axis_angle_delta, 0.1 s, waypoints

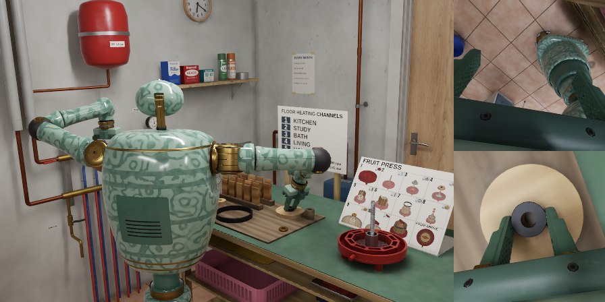R 476 -415 42, 30 29 -91, 69 -72 0, 39. L 360 376 295, 0 0 -100, 0 -100 0, 110. Base. Camera -1390 -565 714, 95 22 -21, 22 -98 -3

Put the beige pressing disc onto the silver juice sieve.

right position: 0.1 -0.1 0.3; rotation: -0.78 -0.38 -0.49 0.7; gripper: 0.0
left position: 0.1 0.0 0.0
base: 0.0 0.0 0.0
